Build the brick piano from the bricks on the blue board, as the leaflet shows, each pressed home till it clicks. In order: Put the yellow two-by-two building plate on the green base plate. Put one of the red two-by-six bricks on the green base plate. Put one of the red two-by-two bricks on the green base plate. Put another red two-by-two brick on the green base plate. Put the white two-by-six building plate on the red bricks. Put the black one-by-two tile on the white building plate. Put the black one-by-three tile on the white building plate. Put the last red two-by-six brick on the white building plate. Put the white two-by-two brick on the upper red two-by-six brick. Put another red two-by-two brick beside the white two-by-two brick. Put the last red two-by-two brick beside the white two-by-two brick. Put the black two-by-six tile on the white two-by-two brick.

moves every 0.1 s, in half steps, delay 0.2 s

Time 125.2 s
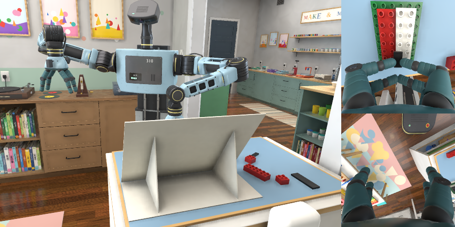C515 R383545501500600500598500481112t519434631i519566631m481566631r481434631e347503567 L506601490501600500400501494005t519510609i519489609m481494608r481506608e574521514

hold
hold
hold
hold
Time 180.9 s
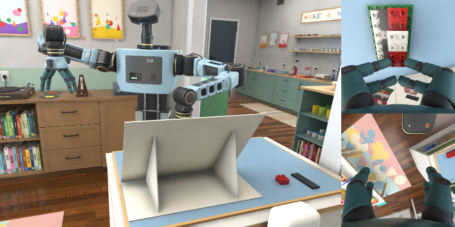C515 R383545501500600500598500481112t519434631i519566631m481566631r481434631e347503567 L513597464500600500600500503022t519518609i519480609m481490605r481508605e572526512

L554464502500494500500i500496502r500513505
L591468501500492500500m500493504r500508504
L622478501500488500500m500496502
L637488502500484500500r500503501
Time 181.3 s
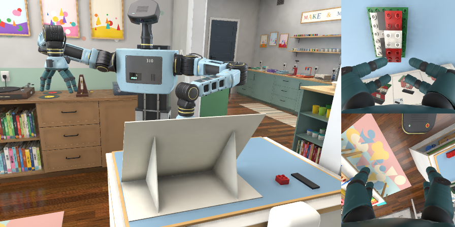C515 R383545501500600500598500481112t519434631i519566631m481566631r481434631e347503567 L519591464500600500600500505037t519527612i519473611m481476610r481524610e577524517

L643496502500482500500
L644498501501480499500
L646500499501478499500
L646500499501478499500
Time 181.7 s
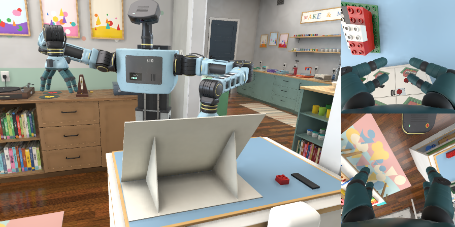C515 R384545501500600500598500481112t519434631i519566631m481566631r481434631e347503567 L543589464499600500599501514038t519527612i519473611m481473611r481527611e586524529

L644500498500478497500
L644498495500478497500
L643498491499478499500
L643500488499480499500
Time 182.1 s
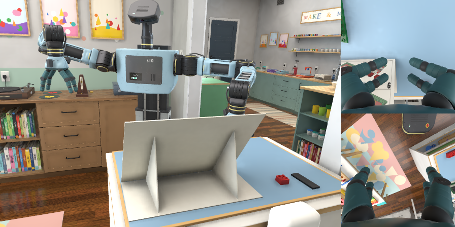C515 R383545501500600500598500481112t519434631i519566631m481566631r481434631e347503567 L569590464499600500596501527038t519527612i519473611m481473612r481527611e590523537

L637506485499482499500
L628514485500484497500e491498472
L604530487500488497500
L576540490499490496500
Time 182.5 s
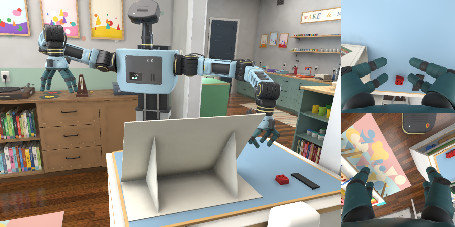C515 R384545501500600500598500481112t519434631i519566631m481566631r481434631e347503567 L594590461498600500592501539038t519527612i519473611m481473612r481527611e590523536

L542544497
L517540500
L503524500
hold
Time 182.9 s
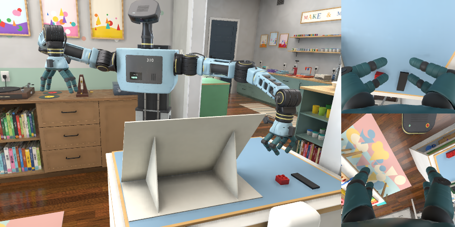C515 R384545501500600500598500481112t519434631i519566631m481566631r481434631e347502567 L607597460499600500590501544038t519527612i519473611m481473612r481527611e588525532

hold
hold
L497498503500500500500
B500501499
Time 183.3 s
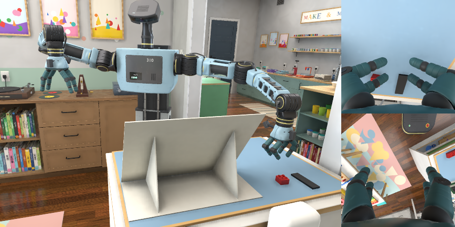C515 R384545501500600500598500481112t519434631i519566631m481566631r481434631e347502567 L607600460500600500590500544038t519527612i519473611m481473612r481527611e587525531

B498508491
L499500501 B494521476
B491535460
B489545449
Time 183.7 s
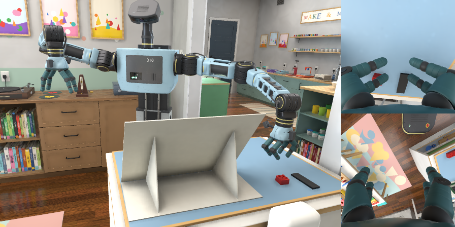C515 R383546504500600501598500478112t519434631i519566631m481566631r481434631e351502572 L606599456500600500591500541038t519527612i519473611m481473612r481527611e590525528

B488549444
B488546446
B490539455
B493527469
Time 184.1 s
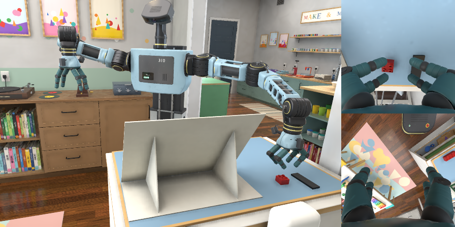C515 R393545519500600500593501463112t519434631i519566631m481566631r481434631e370502592 L605600437499600500597501526038t519527612i519473611m481473612r481527611e598525511

B497512485
hold
hold
hold
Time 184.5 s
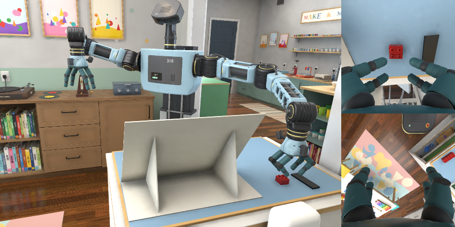C515 R396545524500600500591500458112t519434631i519566631m481566631r481434631e377503598 L602600429500600500598500520038t519527612i519473611m481473612r481527611e601525504

hold
hold
hold
hold
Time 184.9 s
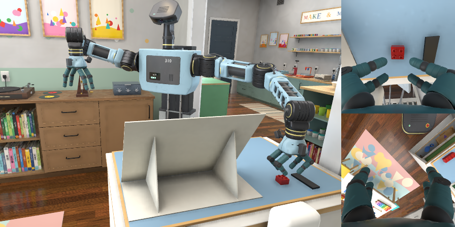C515 R396545525500600500591500458112t519434631i519566631m481566631r481434631e377502598 L602600430500600500598500520038t519527612i519473611m481473612r481527611e600525504

L497496503
hold
hold
hold
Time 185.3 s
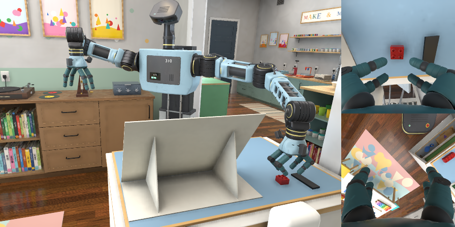C515 R395545525500600500591500458112t519434631i519566631m481566631r481434631e377502598 L602600430500600500598500520038t519527612i519473611m481473612r481527611e600525504

L499510501
L496522501
L494536500
L496540501499502499500
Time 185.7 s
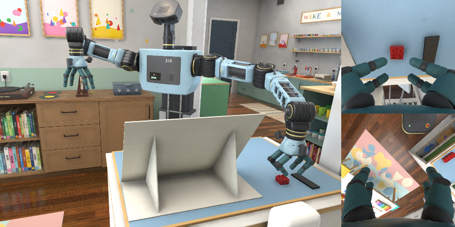C515 R396545525500600500591500458112t519434631i519566631m481566631r481434631e377502598 L602601429500600500598500520038t519527612i519473611m481473612r481527611e600526503

L499536501
L500526503
hold
L499504501
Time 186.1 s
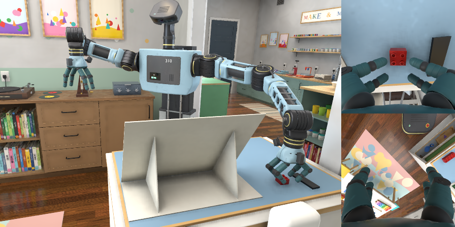C515 R396545524500600500591500458112t519434631i519566631m481566631r481434631e377502598 L602608429500600500598500519038t519527612i519473611m481473612r481527611e598528502

hold
hold
hold
Lt500497498i500503498m500503498r500496498
Lt500491498i500509498m500509498r500490498
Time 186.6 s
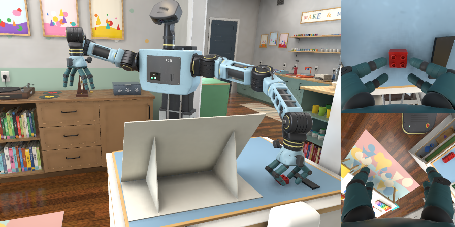C515 R396545525500600500591500458112t519434631i519566631m481566631r481434631e377502598 L601609429500600500598500519038t519527612i519473611m481473611r481527611e598528502

Lt500491498i500510498m500509498r500490498
Lt500491499i500510499m500509499r500489499
Lt500500499i500500499r500494499
Lm500506500r500495500
Lt500498499i500503498m500501499r500499499
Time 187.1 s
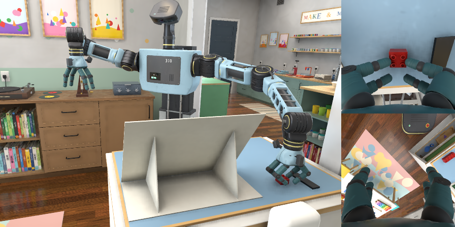C515 R395545525500600500591500458112t519434631i519566631m481566631r481434631e377502598 L601609429500600500598500519021t519518610i519481610m481483609r481516609e598528502

Lt500495499i500506498m500503498r500497498
L500498503t500495498m500502497
L500494503i500506498m500503498r500497498
L500488503t500495497i500507496
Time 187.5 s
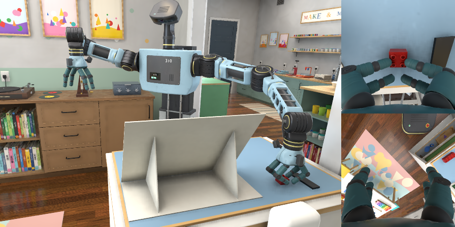C515 R395545525500600500591500458112t519434631i519566631m481566631r481434631e377502598 L601609429500600500598500519020t519518609i519482609m481487608r481512608e598528502

L500478503i500508496m500502499r500497499
L500470503i500509495m500503498r500497498
L499470504
L499474501
